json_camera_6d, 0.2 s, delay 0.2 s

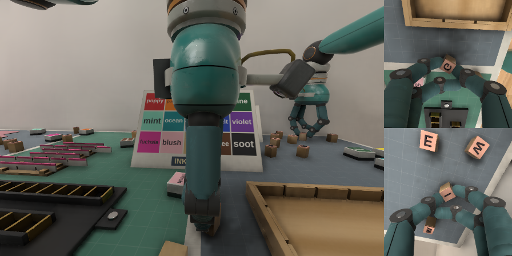R 371 12 457, -1 98 19, -26 -18 95, 0, tips 0 -15 146, 12 14 147, -12 -12 127. L 11 74 139, 0 98 19, -9 19 -98, 0, tips 0 14 145, 12 -15 147, -12 11 127. Base. Camera 127, 0 -98 -19
{"right": {"position": [0.371, 0.012, 0.457], "rotation": [-0.967, 0.043, -0.252, -0.256, -0.184, 0.949], "gripper": 0.000, "thumb": [0.000, -0.015, 0.146], "index": [0.012, 0.014, 0.147], "middle": [-0.012, -0.012, 0.127]}, "left": {"position": [0.011, 0.074, 0.139], "rotation": [0.995, 0.017, -0.093, -0.095, 0.186, -0.978], "gripper": 0.000, "thumb": [0.000, 0.014, 0.145], "index": [0.012, -0.015, 0.147], "middle": [-0.012, 0.011, 0.127]}, "base": [0.000, 0.000, 0.000]}

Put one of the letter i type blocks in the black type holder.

{"right": {"position": [0.371, 0.005, 0.456], "rotation": [-0.967, 0.043, -0.252, -0.256, -0.184, 0.949], "gripper": 0.000, "thumb": [0.000, -0.004, 0.141], "index": [0.012, 0.006, 0.144], "middle": [-0.012, -0.013, 0.127]}, "left": {"position": [0.011, 0.067, 0.138], "rotation": [0.995, 0.017, -0.093, -0.095, 0.186, -0.978], "gripper": 0.000, "thumb": [0.000, 0.005, 0.142], "index": [0.012, -0.006, 0.144], "middle": [-0.012, 0.013, 0.126]}, "base": [0.000, 0.000, 0.000]}
